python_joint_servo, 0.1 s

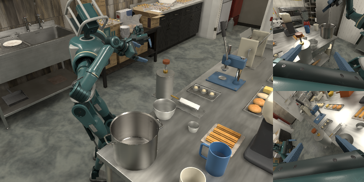R joints 39 90 11 130 -73 68 46, 375 -267 428, 75 44 -50, 27 -88 -39, 110. L joints 45 37 -17 119 -75 75 -37, 404 76 326, 9 -94 -32, -97 -1 -23, 110. Torso joints 438. Camera 297 -1434 925, 3 84 -54, 100 -4 -1
right.servo_j([0.679, 1.571, 0.184, 2.275, -1.276, 1.192, 0.796])
right.gripper.move(0.110)
left.servo_j([0.781, 0.647, -0.288, 2.076, -1.312, 1.308, -0.652])
left.gripper.move(0.110)
torso.move(0.438)

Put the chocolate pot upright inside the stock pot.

right.servo_j([0.765, 1.501, -0.069, 2.233, -1.437, 1.255, 0.916])
left.servo_j([0.778, 0.651, -0.290, 2.077, -1.310, 1.304, -0.656])
torso.move(0.439)
